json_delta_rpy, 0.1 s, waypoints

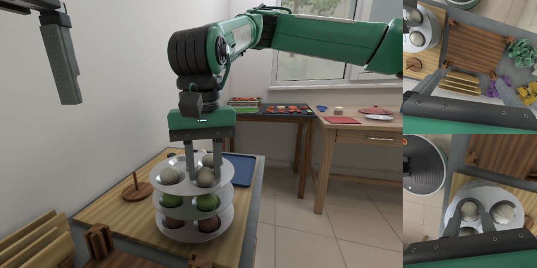R 537 -3 984, -1 0 -100, 94 33 -1, 36. L 638 206 1151, 0 0 -100, 0 100 0, 110. Base. Camera 449 302 1164, 27 -91 -31, -96 -27 -5

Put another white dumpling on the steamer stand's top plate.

{"right": {"position": {"x": 0.2, "y": 0.2, "z": 1.1}, "grip": 0.47}, "left": {"position": {"x": 0.1, "y": 0.6, "z": -0.1}, "rotation": {"roll": 0.0, "pitch": -0.1, "yaw": 0.0}}, "base": {"forward": -0.3, "left": 0.3, "turn_left": 0.0}}
